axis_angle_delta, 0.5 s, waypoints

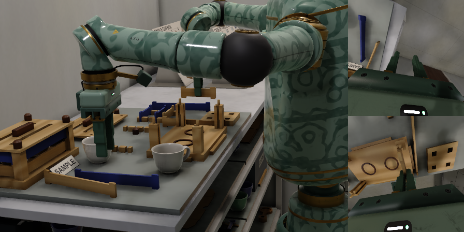R 351 -179 149, 0 -1 -100, -17 -99 1, 5. L 465 448 179, 0 0 -100, 2 100 0, 36. Base. Camera 165 1401 500, 16 -95 -26, -99 -15 -5

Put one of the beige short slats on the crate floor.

right position: 0.0 0.0 -5.0; rotation: 0.11 -0.99 0.11 0.2; gripper: 0.0
left position: 0.0 0.0 0.0; rotation: 0.86 -0.49 0.16 0.2
base: 0.0 0.0 0.0
